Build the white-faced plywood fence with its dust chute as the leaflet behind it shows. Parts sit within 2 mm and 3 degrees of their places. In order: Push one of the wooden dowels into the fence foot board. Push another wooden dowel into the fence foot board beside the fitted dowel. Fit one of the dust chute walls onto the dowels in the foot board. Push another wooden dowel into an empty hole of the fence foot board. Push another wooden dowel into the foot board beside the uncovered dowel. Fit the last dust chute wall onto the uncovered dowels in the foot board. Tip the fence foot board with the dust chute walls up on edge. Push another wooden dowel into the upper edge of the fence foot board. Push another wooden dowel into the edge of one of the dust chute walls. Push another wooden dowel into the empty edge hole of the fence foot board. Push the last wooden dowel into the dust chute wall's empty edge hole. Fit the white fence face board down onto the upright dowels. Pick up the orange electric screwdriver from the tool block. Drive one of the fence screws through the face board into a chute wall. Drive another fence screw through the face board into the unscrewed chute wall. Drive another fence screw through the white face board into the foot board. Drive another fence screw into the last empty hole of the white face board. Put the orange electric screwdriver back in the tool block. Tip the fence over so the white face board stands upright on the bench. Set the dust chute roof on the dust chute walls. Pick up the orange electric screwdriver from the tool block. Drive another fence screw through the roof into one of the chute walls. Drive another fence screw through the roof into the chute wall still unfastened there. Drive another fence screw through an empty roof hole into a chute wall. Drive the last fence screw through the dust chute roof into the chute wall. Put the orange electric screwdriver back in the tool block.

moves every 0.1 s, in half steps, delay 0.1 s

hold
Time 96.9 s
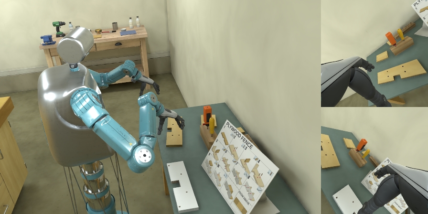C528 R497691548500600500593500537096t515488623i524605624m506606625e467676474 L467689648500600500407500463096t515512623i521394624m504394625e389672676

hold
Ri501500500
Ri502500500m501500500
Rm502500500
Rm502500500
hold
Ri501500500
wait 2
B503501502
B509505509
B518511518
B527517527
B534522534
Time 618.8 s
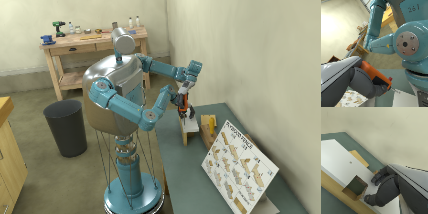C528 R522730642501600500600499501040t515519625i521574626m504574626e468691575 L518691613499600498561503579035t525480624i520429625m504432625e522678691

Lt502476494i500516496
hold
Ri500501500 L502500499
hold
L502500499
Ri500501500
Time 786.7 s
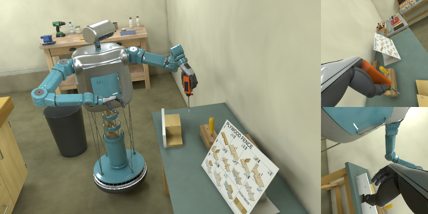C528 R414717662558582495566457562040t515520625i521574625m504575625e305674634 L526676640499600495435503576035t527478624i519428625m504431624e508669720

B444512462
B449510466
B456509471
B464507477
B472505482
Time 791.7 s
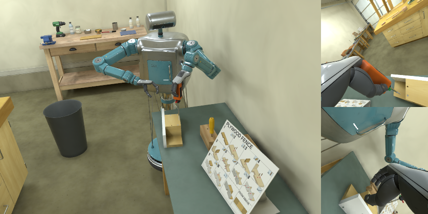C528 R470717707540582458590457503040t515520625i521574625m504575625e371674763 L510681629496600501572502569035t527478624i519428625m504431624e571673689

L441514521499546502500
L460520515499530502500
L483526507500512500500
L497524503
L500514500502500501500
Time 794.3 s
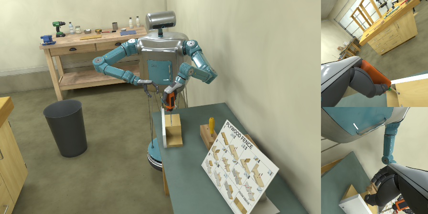C528 R470717707540582458590457503040t515520625i521574625m504575625e371674763 L499697633495600501588504547034t528478624i519428625m504431624e566681690

L502526501
hold
L500524500t490478494i501516496
hold
hold
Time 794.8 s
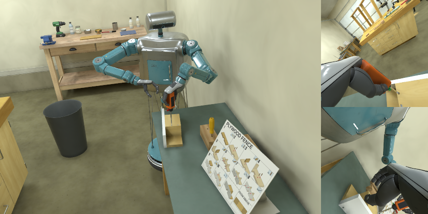C528 R470717707540582458590457503040t515520625i521574625m504575625e371674763 L499698633495600501588504547035t526479624i520428625m504431624e566681690

L502524501
Lt496465488i500524493m500509498
L503524499t498454479i500532488m500513495
L503526499t498453478m501514495
Li500532487
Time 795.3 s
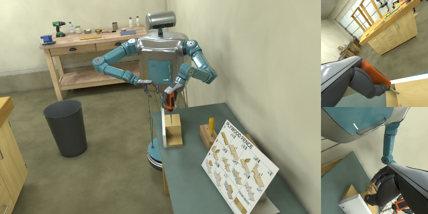C528 R470717707540582458590457503040t515520625i521574625m504575625e371674763 L499698633495600501588504547034t526478624i520428625m503431624e566682690

L500526500t496454478
L501526498
L503526497
L503528497
hold
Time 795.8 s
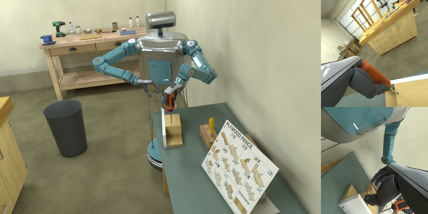C528 R470717708540582458590457503040t515520625i521574625m504575625e371674763 L499699633494600502588504547032t526478624i515429624m503432624e566682690

L503528499499502496500
hold
L503528499
L503528497
L503530497
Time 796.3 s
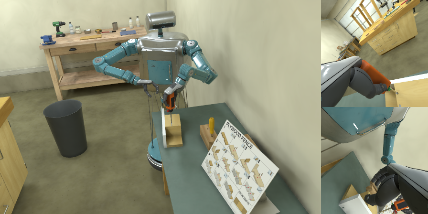C528 R470717708540582458590457503040t515520625i521574625m504575625e371674763 L499699633495600502588504547032t526478624i515429625m503432624e566682690

hold
L503530499
hold
L503530499
L503532497
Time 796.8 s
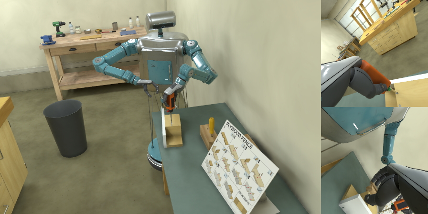C528 R470717708540582458590457503040t515520625i521574625m504575625e371674763 L499699633495600502588504548032t526478624i516429625m504432624e566682690

hold
L503532499
hold
L503532499
hold
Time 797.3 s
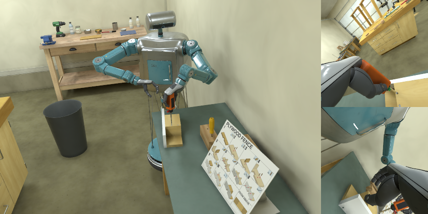C528 R470717708540582458590457503040t515520625i521574625m504575625e371674763 L499700633495600502588504548032t527478624i515429625m504432624e566683690

L503532497
L503532497
L503532499
L503532499
hold
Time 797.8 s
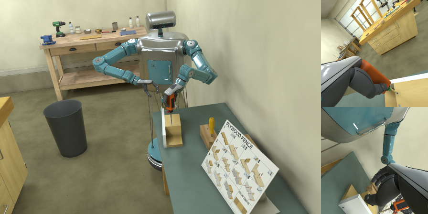C528 R470717708540582458590457503040t515520625i521574625m504575625e371674763 L499700633495600502588504548032t527478624i515429625m504432624e566683691

hold
hold
hold
L503532499
hold
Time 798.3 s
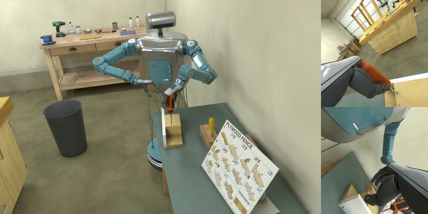C528 R470717708540582458590457503040t515520625i521574625m504575625e371674763 L499701633495600502588504548032t527477624i515429625m504432624e566683691

hold
L503532499
hold
L503532499
hold
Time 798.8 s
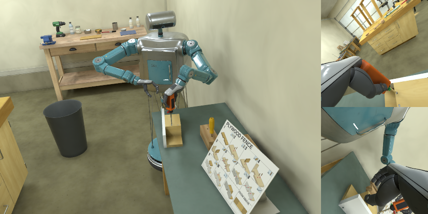C528 R470717708540582458590457503040t515520625i521574625m504575625e371674763 L499701633494600502588504548032t527477624i515429625m504432624e566683691

L503534497
hold
L503534499
hold
L503534499
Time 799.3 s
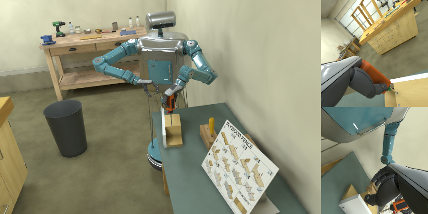C528 R470717708540582458590457503040t515520625i521574625m504575625e371674763 L499701633494600502588504548032t527477624i515429624m504432624e566683691

hold
L503534499
L503534499
L503534499
L503534499
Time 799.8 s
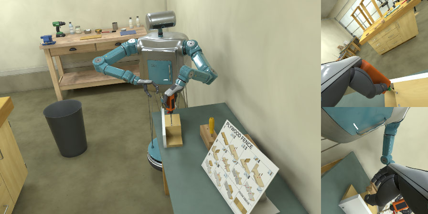C528 R470717708540582458590457503040t515520625i521574625m504575625e371674763 L499702633494600502588504548032t527477624i515429624m504432624e566683691

L503536499
hold
hold
L503536499
hold
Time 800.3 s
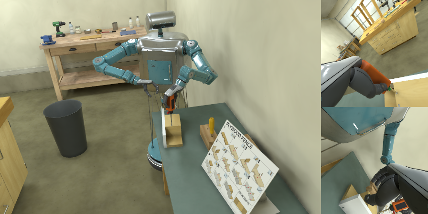C528 R470717708540582458590457503040t515520625i521574625m504575625e371674763 L499702633494600502587504548032t528477624i515429624m504432624e566684691

L503536499
hold
L503536499
L503536499
L503536499
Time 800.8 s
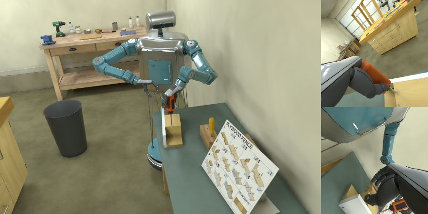C528 R470717708540582458590457503040t515520625i521574625m504575625e371674763 L499702633494600502587504548032t528477624i515429624m504432624e566684691

L503536499
L503536499
L503536499
hold
L503536499
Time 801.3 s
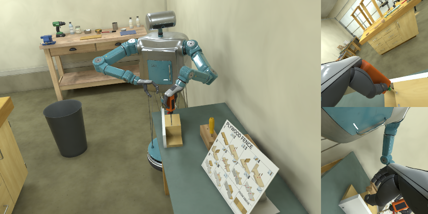C528 R470717708540582458590457503040t515520625i521574625m504575625e371674763 L499702633494600502587504548032t528477624i515429624m504432624e566684691

hold
hold
hold
hold
hold
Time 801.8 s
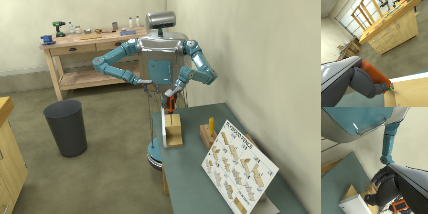C528 R470717708540582458590457503040t515520625i521574625m504575625e371674763 L499703633494600502587504548032t528477624i515429624m504433624e566684691

hold
hold
hold
hold
hold
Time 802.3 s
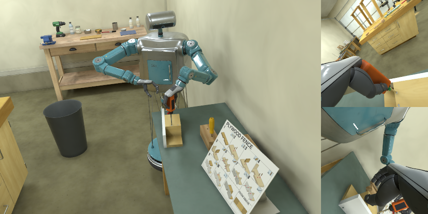C528 R470717708540582458590457503040t515520625i521574625m504575625e371674763 L499703633494600502587504548032t528477624i515429624m504433624e566684691

L503534499
hold
hold
hold
hold
